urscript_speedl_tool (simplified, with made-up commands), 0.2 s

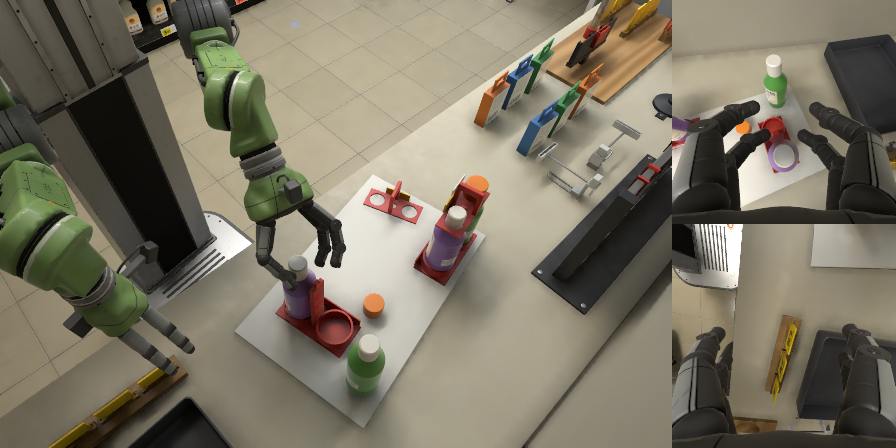R -275 669 262, 8 100 2, 84 -6 -55, 126, tips 18 -74 147, 18 74 147, -18 74 147, -18 -74 147. L -28 593 330, 38 70 -61, -85 0 -53, 54, tips 18 35 146, 18 -35 146, -18 -24 146, -18 25 146. Base. Camera 806, 2 82 57, 100 -2 0

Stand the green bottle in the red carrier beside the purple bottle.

right: speedl(in_tool([0.000, 0.000, 0.000, 0.00, 0.00, 0.00]), a=5)
right: rq_move(0)
right: set_thumb([0.000, 0.000, 0.000])
right: set_index([0.000, 0.000, 0.000])
right: set_middle([0.000, 0.000, 0.000])
right: set_ring([0.000, 0.000, 0.000])
left: speedl(in_tool([0.200, -0.028, 0.115, 0.41, 0.05, -0.38]), a=5)
left: rq_move(150)
left: set_thumb([0.000, -0.005, 0.000])
left: set_index([0.000, 0.007, 0.000])
left: set_middle([0.000, -0.038, 0.000])
left: set_ring([0.000, 0.035, 0.000])
set_base([0.000, 0.000, 0.00])
